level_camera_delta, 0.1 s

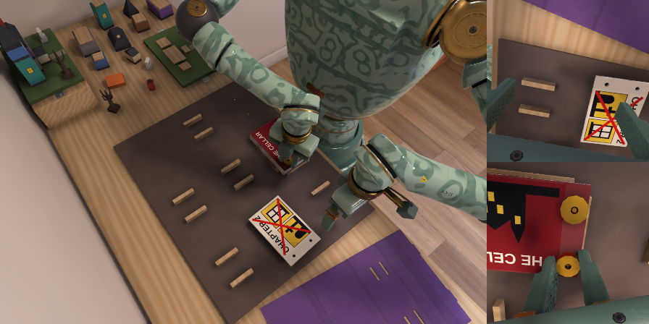R 118 769 458, 0 100 0, 83 0 -56, 24. L 223 687 284, -1 100 0, -81 0 -58, 110. Base. Camera 823, 0 86 51, 100 0 0

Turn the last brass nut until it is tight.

R499500499499543500515 L500500500 B500500500
